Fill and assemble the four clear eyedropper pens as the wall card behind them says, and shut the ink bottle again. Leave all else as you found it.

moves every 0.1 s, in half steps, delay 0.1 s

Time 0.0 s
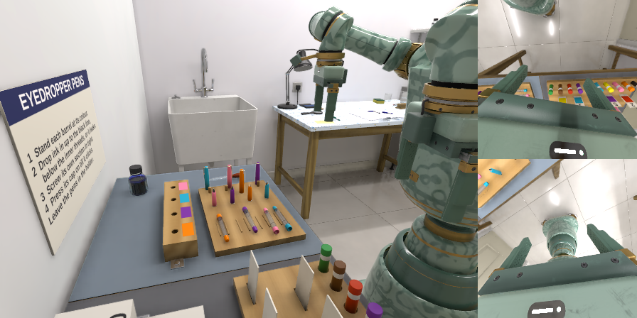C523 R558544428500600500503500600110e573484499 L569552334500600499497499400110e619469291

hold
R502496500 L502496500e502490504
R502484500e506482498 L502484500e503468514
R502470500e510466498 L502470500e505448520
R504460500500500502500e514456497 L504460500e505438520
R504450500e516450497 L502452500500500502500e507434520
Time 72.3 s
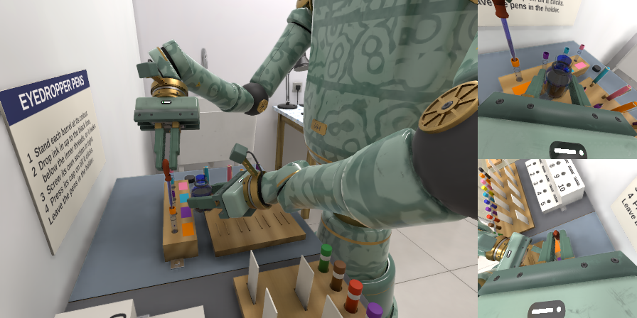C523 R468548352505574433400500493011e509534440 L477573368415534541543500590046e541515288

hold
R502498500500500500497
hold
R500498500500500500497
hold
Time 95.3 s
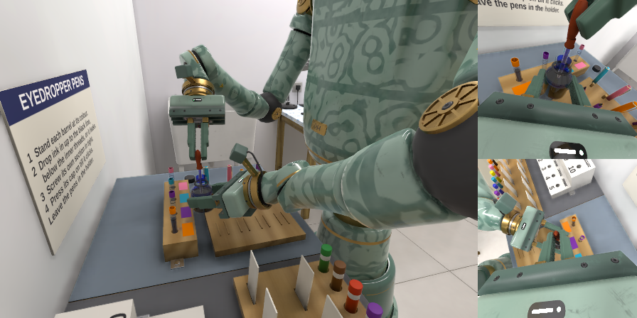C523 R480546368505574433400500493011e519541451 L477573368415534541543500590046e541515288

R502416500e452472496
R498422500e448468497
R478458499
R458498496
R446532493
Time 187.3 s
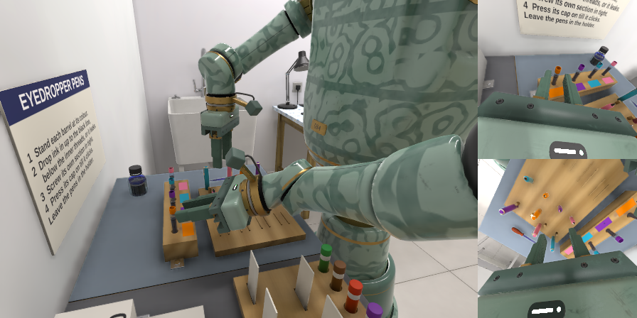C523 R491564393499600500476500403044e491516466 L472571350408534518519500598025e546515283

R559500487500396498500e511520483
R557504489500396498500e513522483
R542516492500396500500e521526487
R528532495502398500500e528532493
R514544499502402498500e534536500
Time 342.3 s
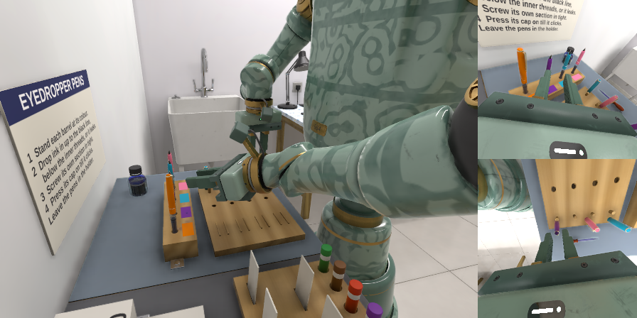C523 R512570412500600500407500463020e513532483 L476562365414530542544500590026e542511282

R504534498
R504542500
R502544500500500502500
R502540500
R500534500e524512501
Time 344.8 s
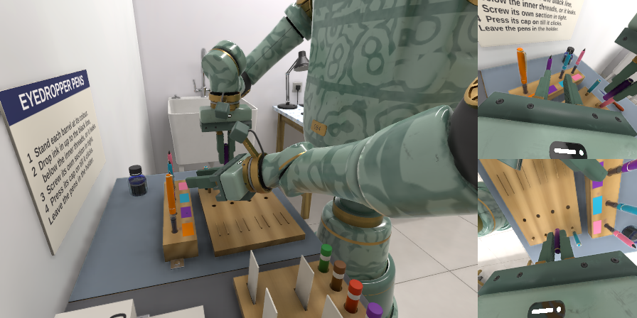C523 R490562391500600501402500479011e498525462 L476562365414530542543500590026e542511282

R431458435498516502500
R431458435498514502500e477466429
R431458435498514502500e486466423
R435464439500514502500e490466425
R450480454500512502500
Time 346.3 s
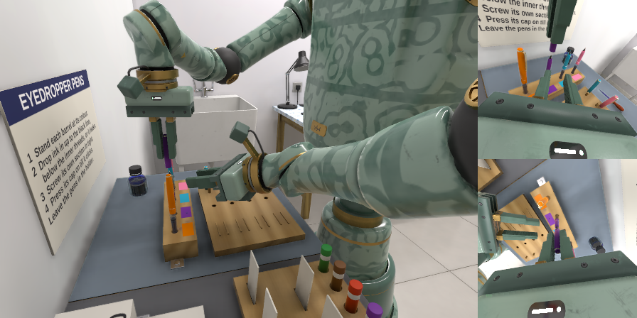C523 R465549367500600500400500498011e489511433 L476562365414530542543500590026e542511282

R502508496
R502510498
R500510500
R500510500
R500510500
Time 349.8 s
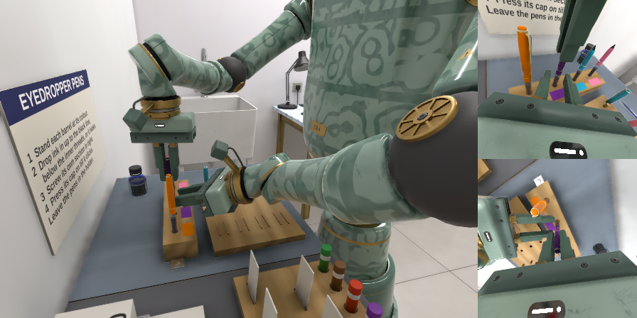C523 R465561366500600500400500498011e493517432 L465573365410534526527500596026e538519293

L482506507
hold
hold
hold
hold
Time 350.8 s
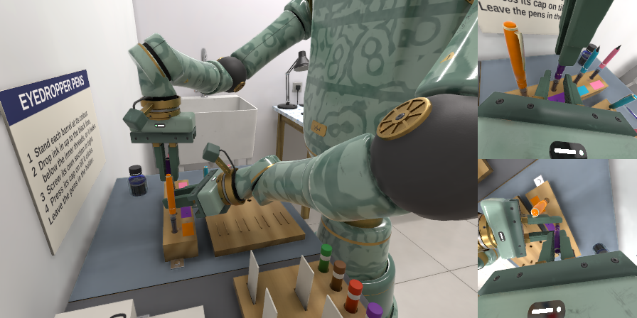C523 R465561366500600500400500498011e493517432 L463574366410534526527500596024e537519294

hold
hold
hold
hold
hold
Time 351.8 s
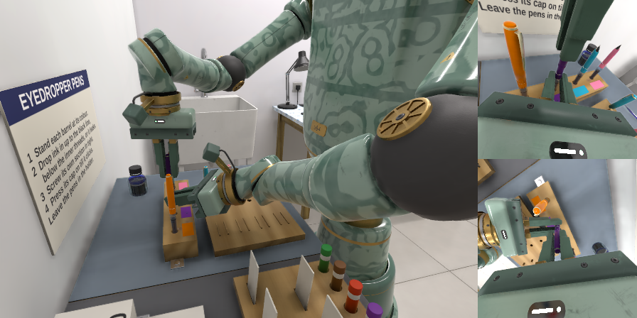C523 R465559366498600500400498498011e492516433 L463574366410534526527500596011e537519294

R502498500500500496500
R500500500501500488500
R500500500500500498500
R504498500499500512500
R504498500500500508500
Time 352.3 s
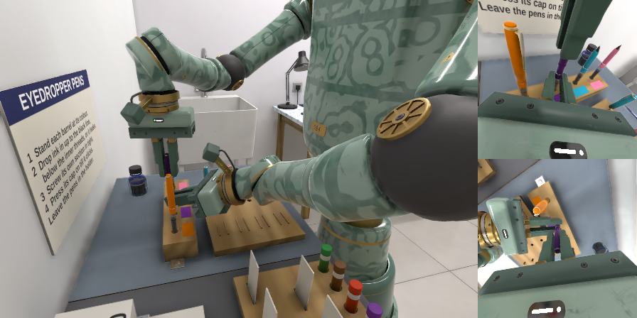C523 R465558366499600500400499498011e492515432 L463574366410534526527499596011e537519294

R502500500500500494500
R500500500
hold
hold
L500498500500500500515
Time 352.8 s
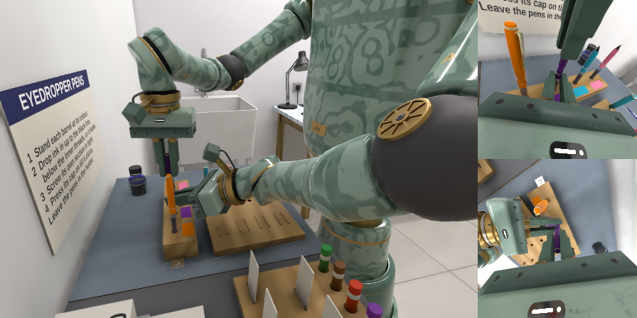C523 R465558366500600500400500498011e492515432 L463574366410534526527500596011e537519294

hold
hold
hold
L504498500
L522490491
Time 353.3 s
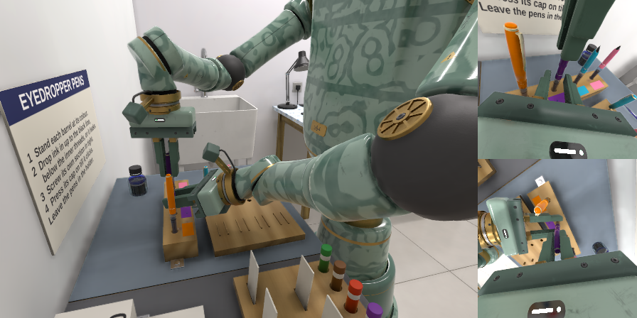C523 R465558366500600500400500498011e492515432 L463573366410534526527500596026e537519294

L543478482500504500500
L551462472500514504500
L549450472502522506500
L536454504504522506500
L524464535502518506500
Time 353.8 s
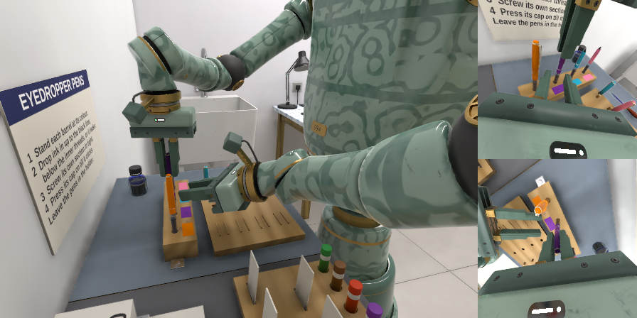C523 R466558366500600500400500498011e492515432 L475564362413531538539499592026e544512282

L510480533500510504500
hold
L502498500
hold
hold
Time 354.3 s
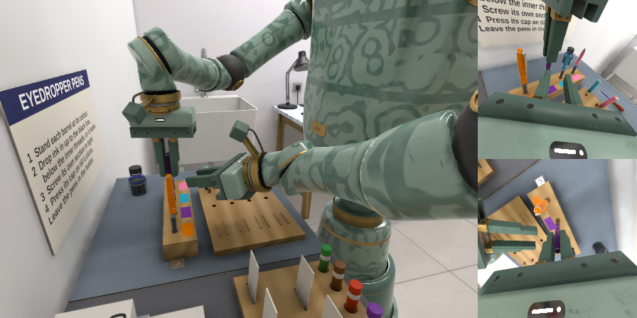C523 R466558366500600500400500498011e492515432 L476561365414530541543500590026e543512282

L500500502
hold
hold
R500500500500496500500
R500502500500472500500
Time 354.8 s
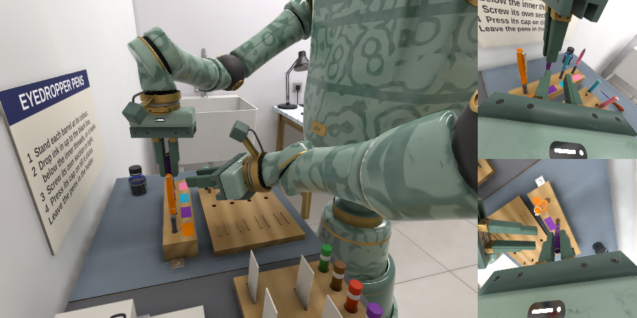C523 R465559366500600500400500497011e492515432 L476561366414530541543500590026e543512282

R500504500500450500500
R500506500500462500500
R502508500
R502508500500498500500
R502508502
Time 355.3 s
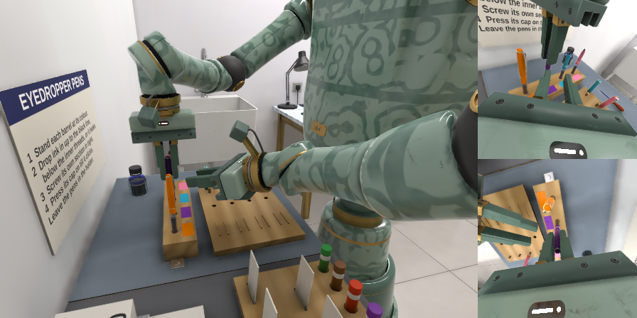C523 R465560366500600500404500472011e493516432 L476561366414530541543500590026e543512282

R500510502
R500500500
hold
hold
hold
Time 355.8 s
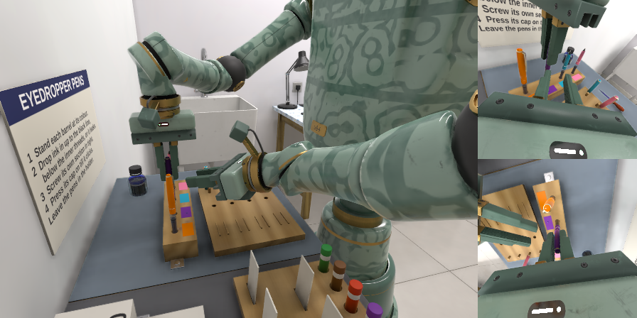C523 R465560366500600500404500472011e493516432 L476561366414530541543500590026e543512282

hold
hold
L491512478500494498500
L482526461498488496500
L471538479498480496500
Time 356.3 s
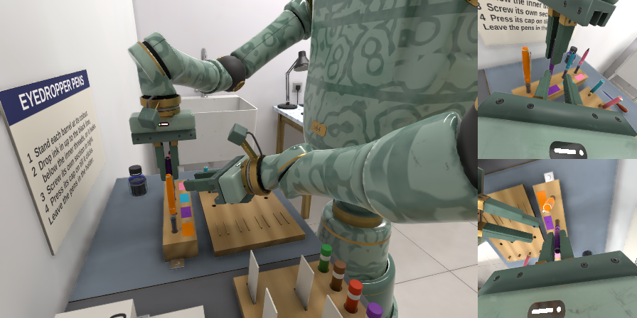C523 R465560366500600500404500473011e493516432 L474564361413531537539500592026e544512282

L466544508498478494500
L467536524498482496500
L469522525498490498500
L471516517
L473512511
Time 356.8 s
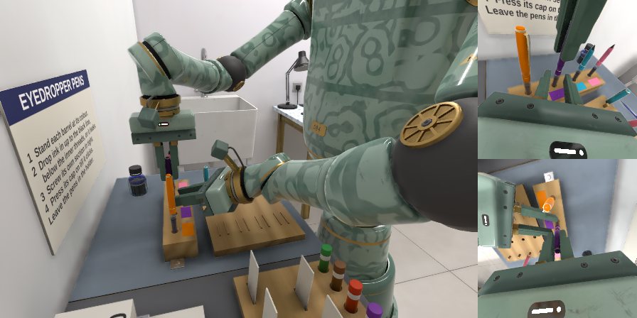C523 R465560366500600500404500473011e493516432 L465573365410534526527500596026e539520293

L484506507
hold
L500498500
hold
hold
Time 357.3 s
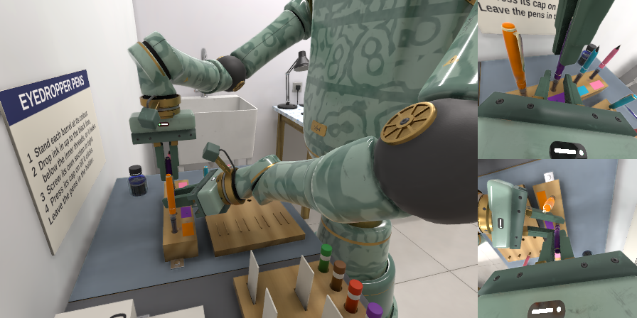C523 R465560366500600500404500473011e493516432 L463574366410534526527500596026e538520294

hold
L502500500500500500474
hold
hold
hold
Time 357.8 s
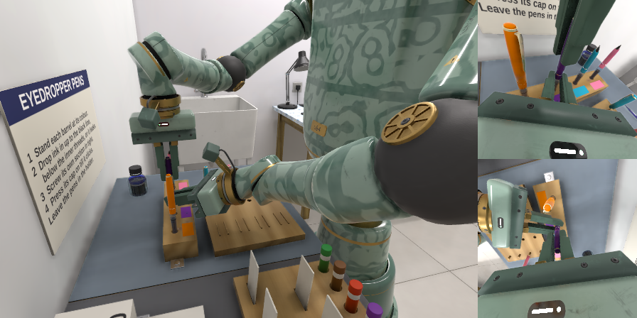C523 R465560366500600500404500473011e493516432 L463574366410534526527500596011e538520294

hold
hold
hold
hold
R502490500
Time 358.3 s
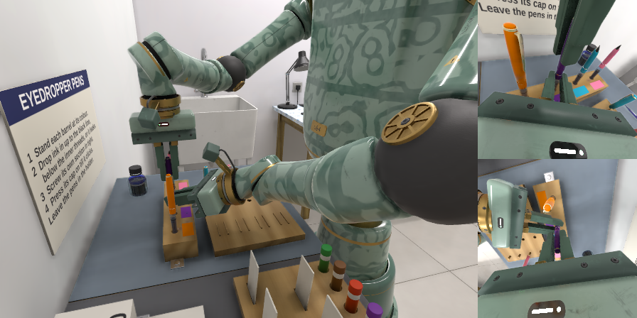C523 R465560366500600500404500473011e493516432 L463574366410534526527500596011e538520294

R502482500500500502500
R502484500498500506500
R502494500498500506500
R500498500500500496500
R500500500503500486500
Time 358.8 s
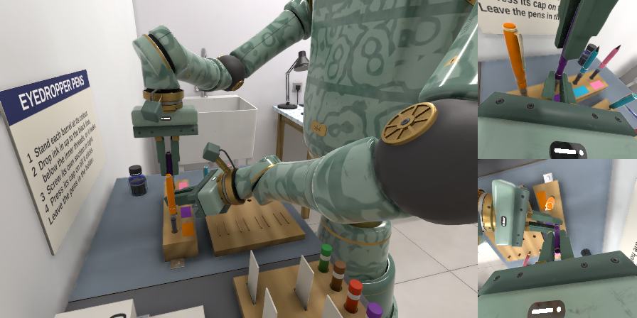C523 R466558366499600500404499473011e492515433 L463574366410534526527500596011e538520294

R500498498500500498500
R502498500497500512500
R504498502498500508500
R502500500500500496500
hold
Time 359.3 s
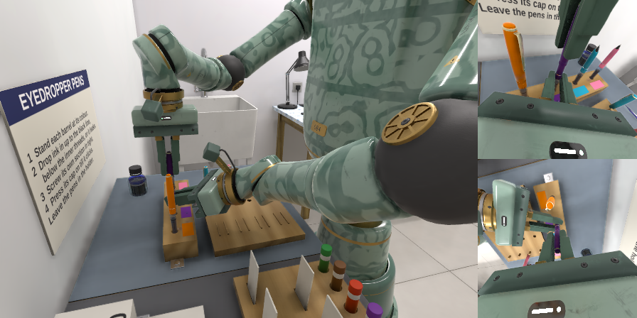C523 R466558366499600499404499473011e492515433 L463574366409534525527501596011e538520294

hold
hold
R500498500
L500500502500500498515
hold
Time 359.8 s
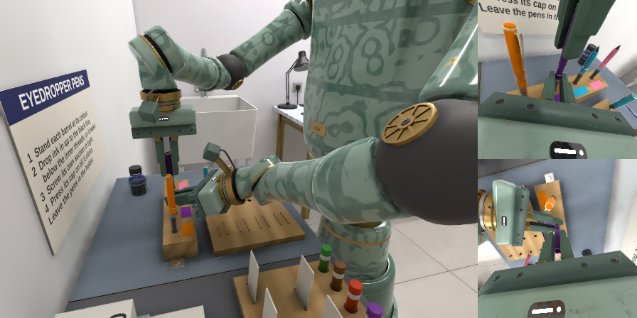C523 R466558366500600500404500473011e492515433 L463574366410535526527500596026e538520294

L500498500
hold
L504496498
L522490493
L541482490
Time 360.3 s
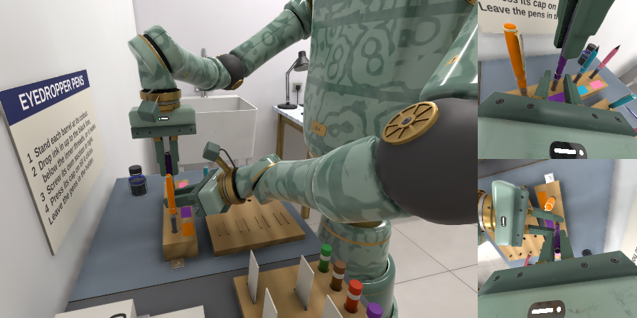C523 R465558366500600500404500473011e492515433 L465573365410535526527500596026e539520293

L549472490500506502500
L546462496502514506500
L538454506502522508500
L525454511502524506500
L514470509502516504500
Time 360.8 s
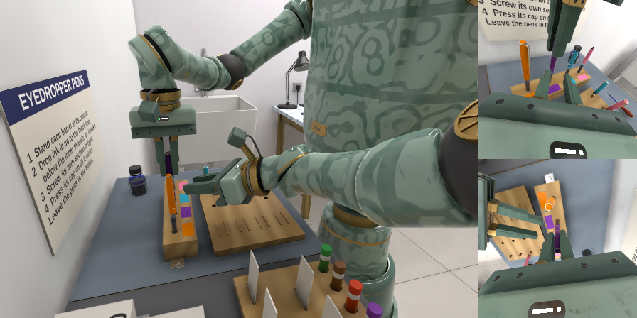C523 R465558366500600500404500473011e492515433 L476563365413531538540500591026e544514283

L504488504
L502498502
hold
hold
L500500500500502500500
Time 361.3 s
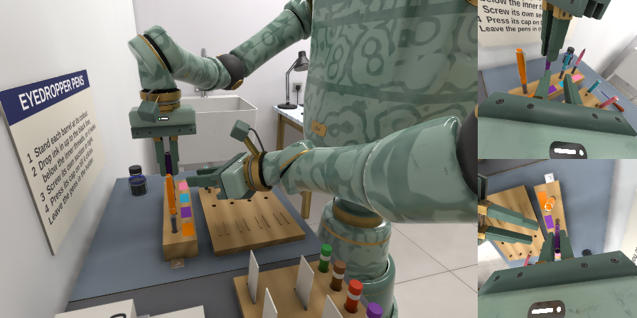C523 R465558366500600500404500473011e492515433 L476561366414530541543500590026e544513282

hold
hold
R502500500500494500500
R502502502502470500500
R500504502502450500500
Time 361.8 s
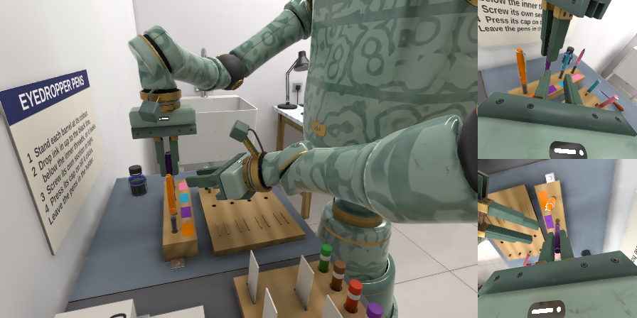C523 R466558366500600500407500463011e492515432 L476561366414530541543500590026e544513282

R500508500500464500500
R500510500
R500510500500498500500
R502510500
R502510500
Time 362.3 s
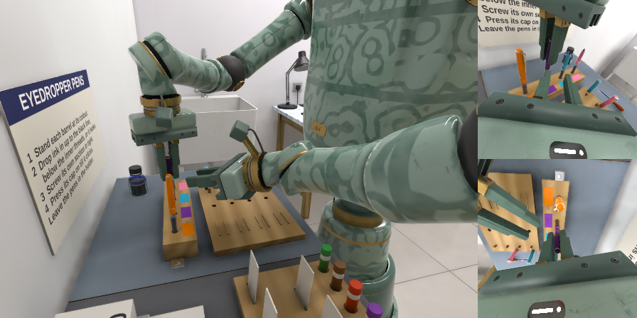C523 R465561366500600500414500449011e493516432 L476561366414530541543500590026e544513282

R500510500
hold
hold
hold
R502500502500500500510
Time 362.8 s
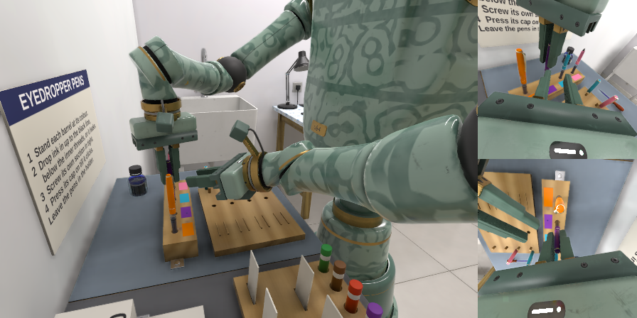C523 R465562366500600500414500449011e493517432 L476561366414530541543500590026e544513282

R502500502500500500509
hold
hold
R500494500
R500472500
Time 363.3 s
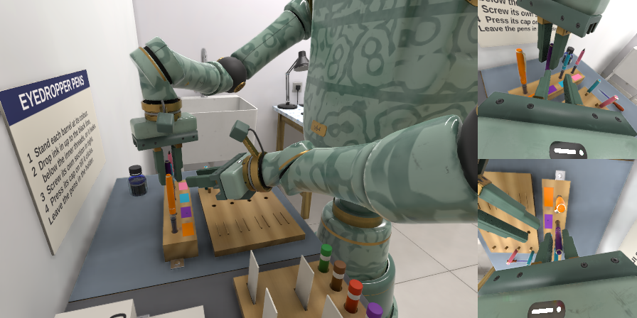C523 R466562366500600500414500449020e493517432 L476561366414530541543500590026e544513282

R500450500
R500442500
R502446500
R502468500
hold
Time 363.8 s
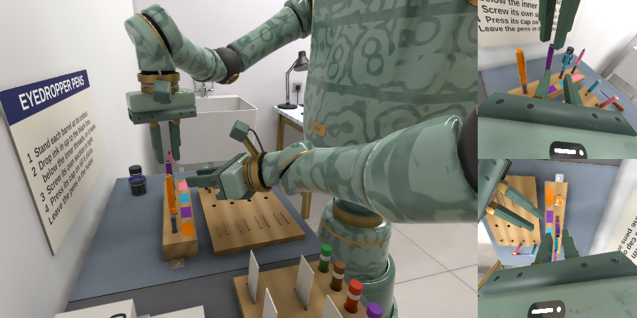C523 R466550366500600500414500449020e489510433 L476561366414530541543500590026e544513282

hold
hold
hold
hold
hold
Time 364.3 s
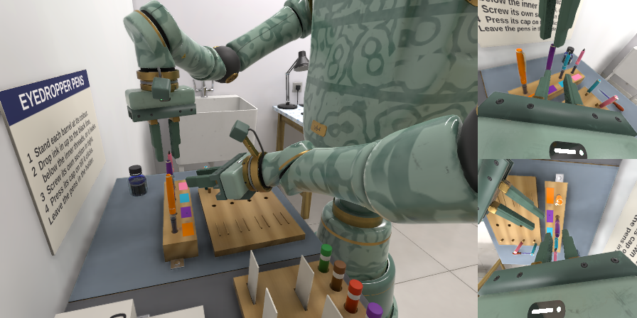C523 R466550366500600500414500449020e489510433 L476561366414530541543500590026e544513282

R500498500498500500480
R500498498
hold
R500500500
R500502500
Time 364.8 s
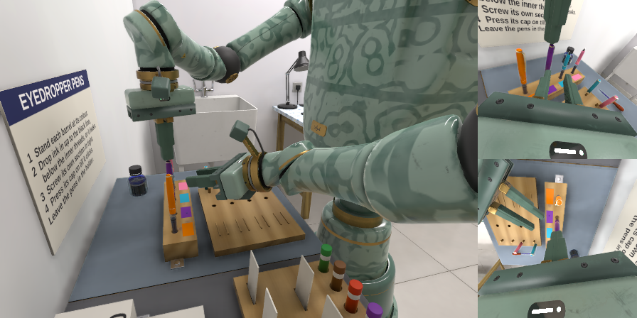C523 R465549366500600500414500448000e489510433 L476561366414530541543500590026e544513282

R502506500
R502512500e508512494
R500518500
R500520500
R502526504
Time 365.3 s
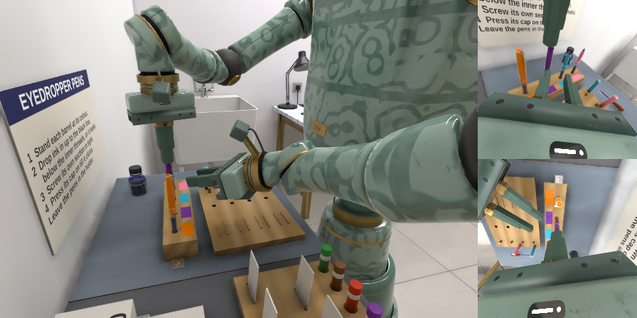C523 R465551365499600499414499448000e490512432 L476561366414530541543500590026e544512282

R500524504 L498500500
R500522504
R500512504
R500500504
R500492504
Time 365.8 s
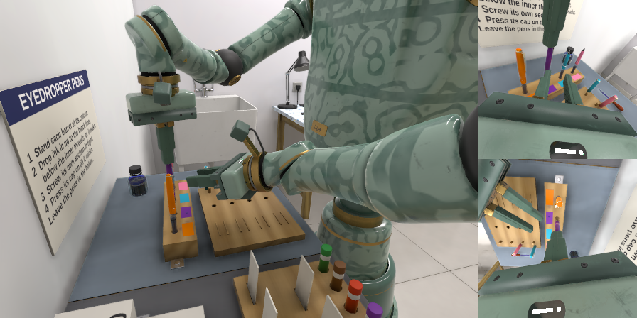C523 R465551366500600500414500448000e490512432 L476561366414530541543500590026e544513282

R500484502
R502486500
hold
R500498500
hold
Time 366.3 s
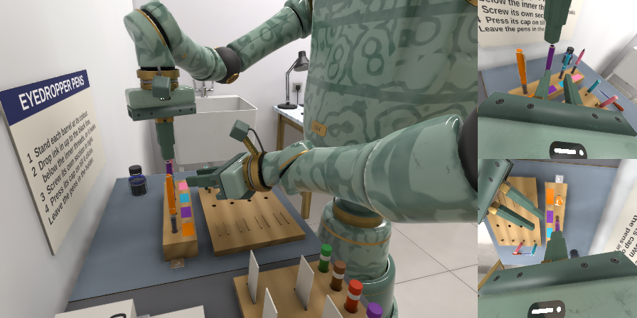C523 R465549366500600500414500449000e489511432 L476561366414530541543500590026e544512282

hold
hold
hold
hold
hold
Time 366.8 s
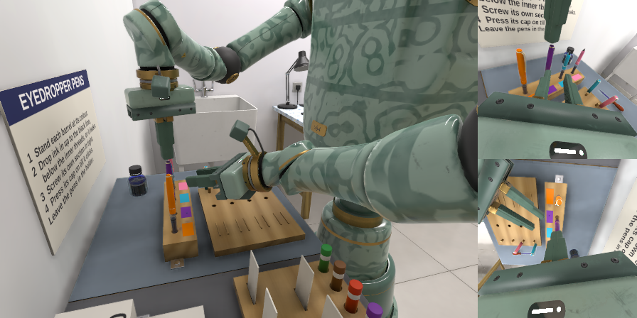C523 R465549366500600500414500449000e489511432 L476561366414530541543500590026e544512282

hold
hold
hold
R504482506500498500520
R507470518500494500500
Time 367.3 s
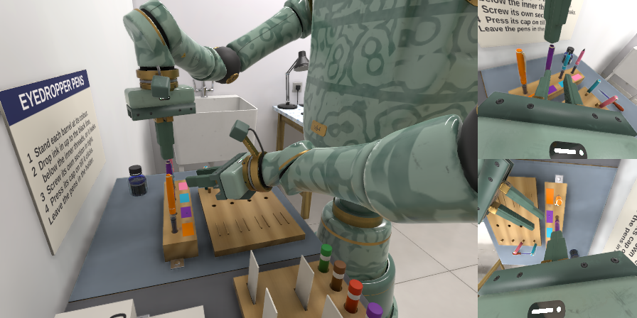C523 R466548366500600500415500448000e488510433 L476561366414530541543500590026e544513282

R514494547500484500500
R522526575502472500500e506538572
R530542588502468498500
R530544590500468498500e518536591
R530544590500466498500e519528597
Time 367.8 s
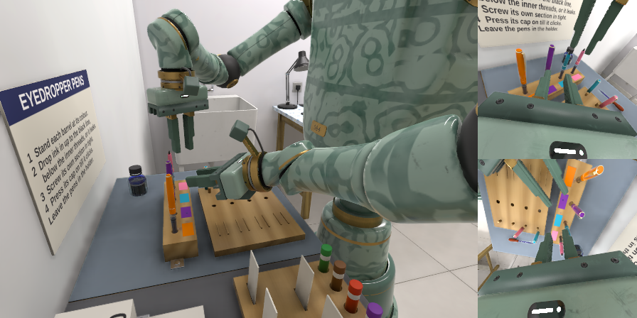C523 R471553385500600499429499429020e490517453 L476561366414530541543500590026e544512282

R530544590502466498500
R528546585502468498500
R522546573500470500500
R516548545500476500500
R507548516502482500500
